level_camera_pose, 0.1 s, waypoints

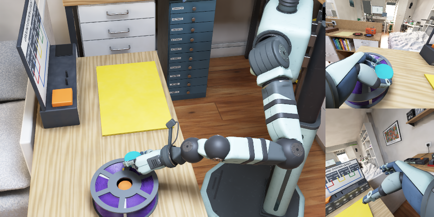R 65 685 1504, -75 28 -61, -66 -21 72, 81, tips 13 -10 103, 18 89 104, 3 90 105, -11 90 102. L -74 874 772, -48 61 62, 79 -1 62, 32, tips 13 -10 105, 13 -71 106, 5 -38 53, -8 -36 47. Base. Camera 974, 1 66 75, 100 -1 0
R516671626425528439434479572081t500500500i500500500m500500500r500500500 L481718443452561562579499562032t500500500i500500500m500500500r500500500 B500500500

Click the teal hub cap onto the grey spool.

R516671626425527439434479572081 L476721429442562554567499574017t501485498i501515499r500501501
